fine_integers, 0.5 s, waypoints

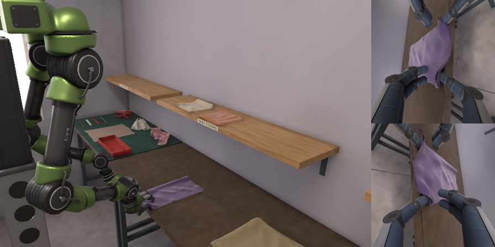R 367 -62 812, 77 39 -50, 54 -1 84, 20, tips 0 -19 145, 12 18 147, -12 19 147. L 365 62 812, 77 -40 -50, -55 0 -84, 21, tips 0 19 146, 12 -18 147, -12 -18 147. Base. Camera -128 -1114 1607, 52 78 -33, 83 -56 0
36748,-6191,81208,15097,18770,12733,2036,0,-1913,14535,1152,1814,14671,-1151,1853,14656,36461,6235,81158,-15070,18914,-12670,2066,0,1941,14555,1151,-1821,14671,-1152,-1849,14652,0,0,0

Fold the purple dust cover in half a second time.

35985,-6194,80218,15094,18775,12726,326,0,-998,14536,1151,906,14676,-1151,945,14661,35764,6219,80207,-15074,18915,-12672,347,0,1012,14557,1151,-914,14677,-1152,-952,14656,50,-25,0
